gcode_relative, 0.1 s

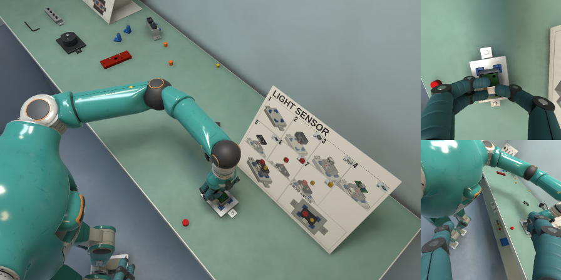R 299 -229 258, -15 85 -51, 85 37 37, 126, tips 0 -75 146, 12 74 147, -12 74 147. L 568 69 48, -5 5 -100, 90 43 -2, 7, tips 0 14 130, 12 -9 130, -12 -11 131. Base. Camera 516 -367 956, 3 57 -82, 100 -5 0

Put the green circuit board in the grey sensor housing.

T2 G91 G1 X1.0 Y-0.5 Z-1.4 A0.0 B0.0 C0.0 S5.7
